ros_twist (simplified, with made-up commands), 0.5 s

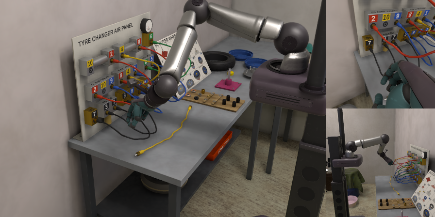R 515 351 961, 29 39 -88, 70 -71 -8, 10, tips 18 29 107, 18 65 108, 6 43 74, -10 40 66, -22 40 59. Base. Camera -173 1310 1616, 44 -78 -45, -87 -50 1

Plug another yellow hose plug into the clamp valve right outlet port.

twist: {linear: {x: -0.036, y: 0.082, z: -0.171}, angular: {x: -0.05, y: -0.10, z: 0.71}}
gripper: {position: 0.011}
thumb: {thumb_x: 0.000, thumb_y: 0.000, thumb_z: 0.000}
index: {index_x: 0.000, index_y: 0.000, index_z: 0.000}
middle: {middle_x: 0.000, middle_y: 0.000, middle_z: 0.000}
ring: {ring_x: 0.000, ring_y: 0.000, ring_z: 0.000}
little: {little_x: 0.000, little_y: 0.000, little_z: 0.000}
cmd_vel: {linear: {x: 0.000, y: 0.000}, angular: {z: 0.000}}
